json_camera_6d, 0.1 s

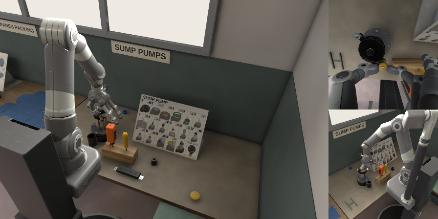R -365 35 1332, -5 81 59, 95 23 -23, 18, tips 0 -22 158, 30 106 170, 0 19 160, -30 114 166. Base. Camera 1029, 4 -81 -59
{"arm": {"position": [-0.365, 0.035, 1.332], "rotation": [0.319, -0.549, 0.773, 0.946, 0.225, -0.231], "gripper": 0.018, "thumb": [0.000, -0.022, 0.158], "index": [0.030, 0.106, 0.170], "middle": [0.000, 0.019, 0.160], "ring": [-0.030, 0.114, 0.166]}, "base": [0.000, 0.000, 0.000]}

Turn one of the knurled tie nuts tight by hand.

{"arm": {"position": [-0.365, 0.035, 1.332], "rotation": [0.459, -0.508, 0.729, 0.887, 0.305, -0.346], "gripper": 0.003, "thumb": [0.000, -0.018, 0.156], "index": [0.030, 0.098, 0.175], "middle": [0.000, 0.012, 0.157], "ring": [-0.030, 0.108, 0.170]}, "base": [0.000, 0.000, 0.000]}
